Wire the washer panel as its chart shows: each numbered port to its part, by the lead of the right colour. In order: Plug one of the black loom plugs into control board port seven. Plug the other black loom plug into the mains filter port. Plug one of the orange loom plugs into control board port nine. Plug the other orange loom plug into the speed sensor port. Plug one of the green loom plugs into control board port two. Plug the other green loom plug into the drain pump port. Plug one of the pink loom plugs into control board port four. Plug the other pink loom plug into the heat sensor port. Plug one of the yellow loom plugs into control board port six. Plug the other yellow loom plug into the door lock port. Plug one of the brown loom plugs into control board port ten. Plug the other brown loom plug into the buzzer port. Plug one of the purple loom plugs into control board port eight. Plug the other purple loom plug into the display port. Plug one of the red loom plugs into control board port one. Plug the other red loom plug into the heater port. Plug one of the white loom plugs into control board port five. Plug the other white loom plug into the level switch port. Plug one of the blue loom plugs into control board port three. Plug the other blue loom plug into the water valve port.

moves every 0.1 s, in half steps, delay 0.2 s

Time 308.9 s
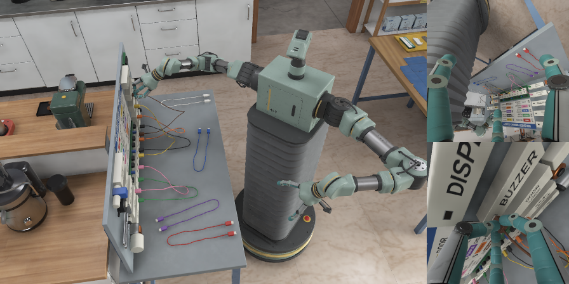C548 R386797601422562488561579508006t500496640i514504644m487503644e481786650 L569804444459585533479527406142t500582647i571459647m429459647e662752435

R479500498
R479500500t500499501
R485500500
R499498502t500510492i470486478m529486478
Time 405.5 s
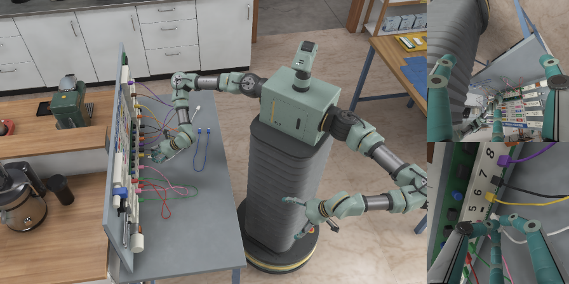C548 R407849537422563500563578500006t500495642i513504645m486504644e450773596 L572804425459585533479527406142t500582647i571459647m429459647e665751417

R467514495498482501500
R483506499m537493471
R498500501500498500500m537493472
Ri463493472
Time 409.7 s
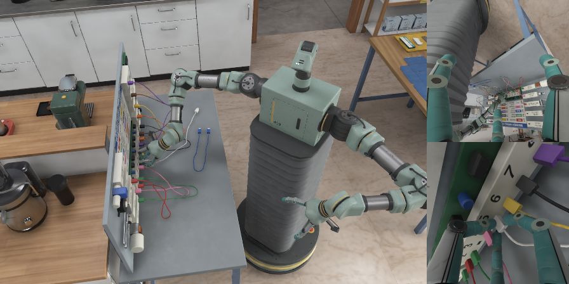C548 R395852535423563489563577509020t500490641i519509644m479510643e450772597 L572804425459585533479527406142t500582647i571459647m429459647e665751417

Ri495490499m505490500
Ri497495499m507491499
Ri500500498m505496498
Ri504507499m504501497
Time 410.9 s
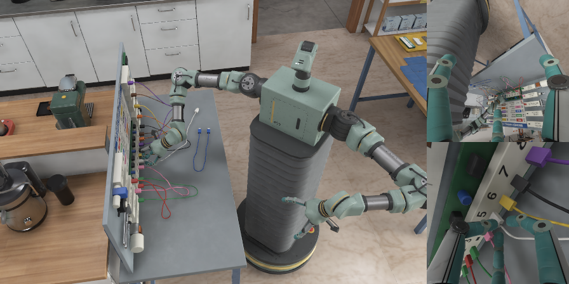C548 R398850536423563490563578508020t500490642i518512644m481512644e451771598 L572804425459585533479527406142t500582647i571459647m429459647e665751417

R503494503t500496502i499499501
R508480506i499500501
R517468514500506500500t500499501
R530460522500520500500
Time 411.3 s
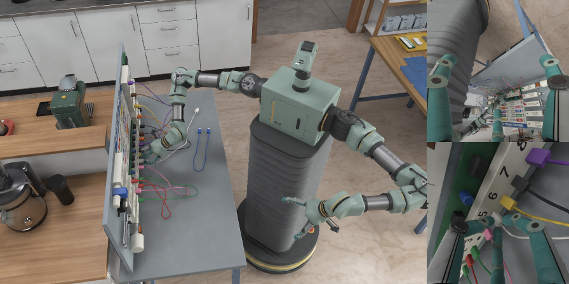C548 R398850536423563490563577509019t500484646i516508646m484509646e451770599 L571804425459585533479527406142t500582647i571459647m429459647e665751417

R539464532502534499500
R546470536499544498500
R548476540499546498500
R553480545500546500500
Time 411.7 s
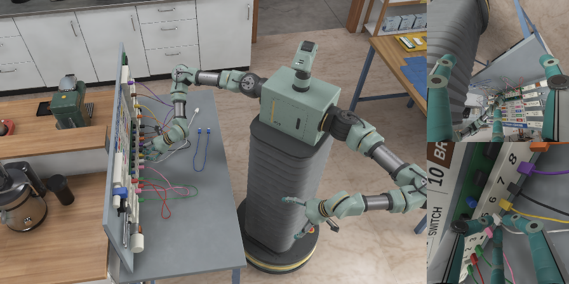C548 R403844540423564500564577500019t500483646i515508647m485509646e451768600 L572804425459585533479527406142t500582647i571459647m429459647e665751417

R557484552500546500500
R561488557500546500500
R563490564500546500500
R563492569498546501500
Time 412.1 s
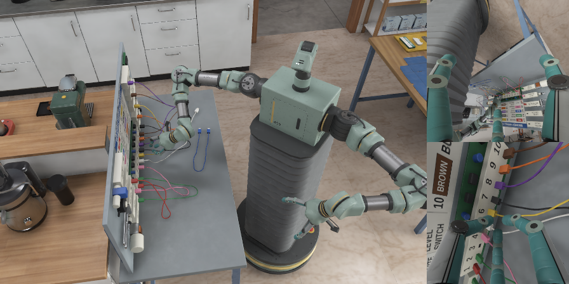C548 R412840549426564521562577482019t500483646i515508647m485509646e451769599 L572804425459585533479527406142t500582647i571459647m429459647e665751416

R564496575498548501500
R564500581498548501500
R563502585500548500500
R559504591500546500500
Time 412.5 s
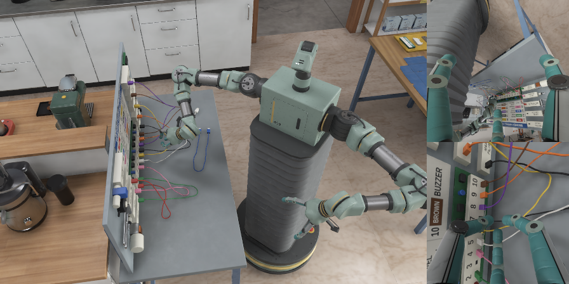C548 R424840562435565540554576464019t500483646i515508647m485509646e452769600 L572804425459585533479527406142t500582647i571459647m429459647e665751417

R558506595500546500500
R555508600500546500500
R552510601498546501500
R548514605498546501500
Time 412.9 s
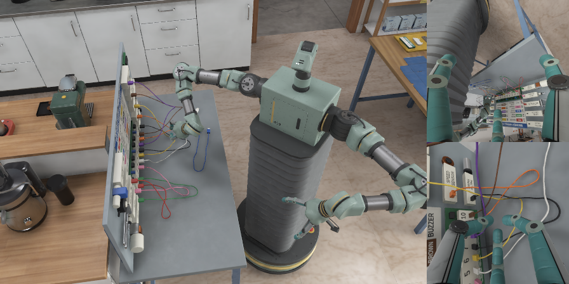C548 R435841578449565556541576450019t500483646i515508647m485509646e454765605 L572804425459585533479527406142t500582647i571459647m429459647e665751417

R544516606498546501500
R540518605498546499500
R536520606498546499500
R532522605497546497500
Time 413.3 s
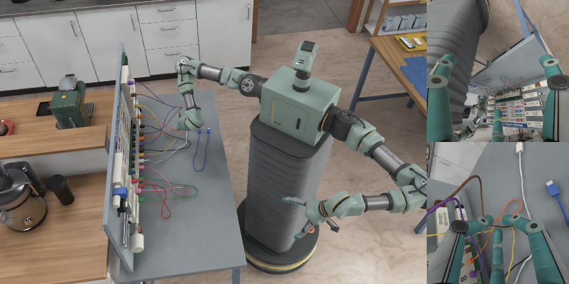C548 R444844597466565568525576440019t500483646i515508647m485509646e457759611 L572804425459585533479527406142t500582647i571459647m429459647e665751416

R529524602497546497500
R524524599495544497500
R522526594496544499500e515478521
R518528588496544499500
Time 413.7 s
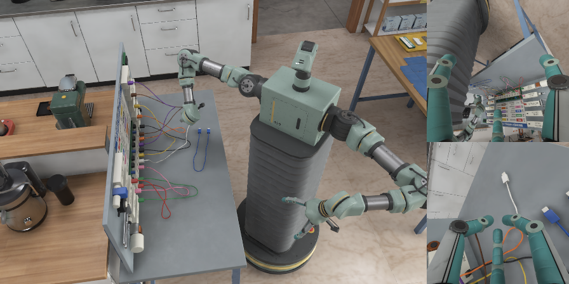C548 R450848616488567574508575434019t500483646i515508647m485509646e460752616 L572804425459585533479527406142t500582647i571459647m429459647e665751416

R516530581495546497500
R515532577493546498500
R515536571493542498500
R514542561496532499500
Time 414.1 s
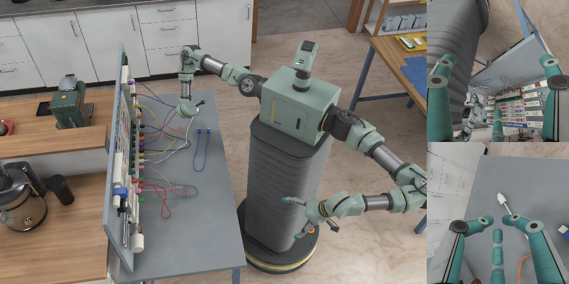C548 R453854632509569572490573432019t500483646i515508647m485509646e461750618 L572804425459585533479527406142t500582647i571459647m429459647e665751416

R512544547496520501500
R508530527498510501500
hold
hold
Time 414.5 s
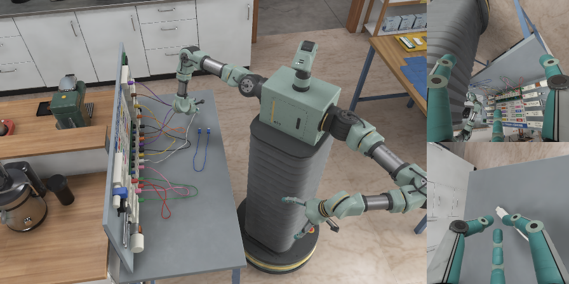C548 R456862642523570567477571433019t500483646i515508647m485509646e460754616 L571804425459585533479527406142t500582647i571459647m429459647e665751416

hold
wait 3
R500498500
hold
hold
